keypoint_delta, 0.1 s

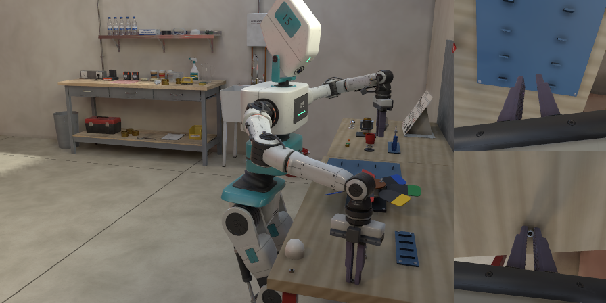R 334 643 1079, 0 100 0, 86 0 -50, 12. L 697 464 2016, 1 100 0, 3 0 100, 22. Base. Camera 651, 0 26 97, 100 1 0

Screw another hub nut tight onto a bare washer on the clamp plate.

R500492500510500495490500507 B500500500
